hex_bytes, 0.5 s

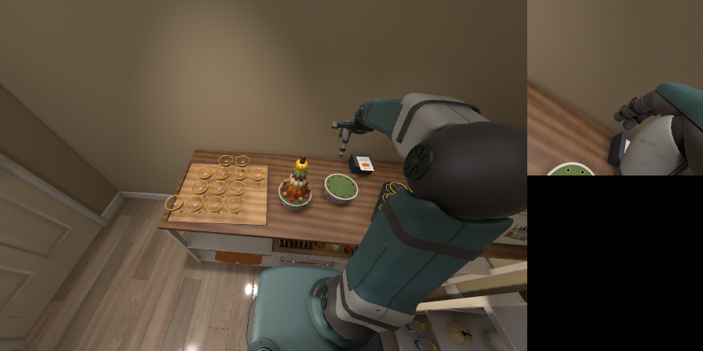R 319 470 555, -1 100 0, 29 0 96, 96, tips 15 -10 124, 21 103 125, 4 104 125. Base. Camera 858, 0 77 64, 100 0 0

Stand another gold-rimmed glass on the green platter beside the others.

DE179F6808098365C1000800800800800800800800800800800800800
